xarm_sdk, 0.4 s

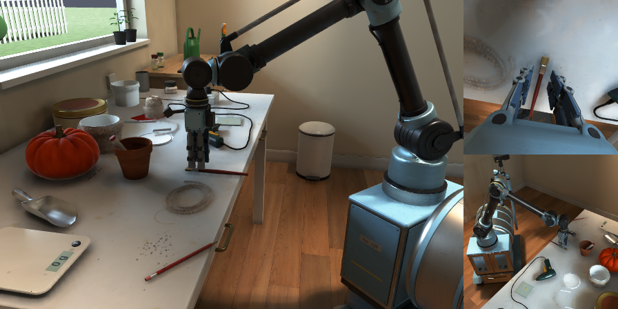R 535 678 44, 0 1 -100, 71 -70 0, 38. Camera -386 1172 497, 77 -51 -39, -55 -83 0
arm.set_servo_cartesian([535.3, 677.6, 43.8, -179.9, -0.3, 45.5])
arm.set_gripper_position(268)

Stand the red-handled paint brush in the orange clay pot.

arm.set_servo_cartesian([536.2, 677.8, 30.2, -179.8, -0.3, 45.5])
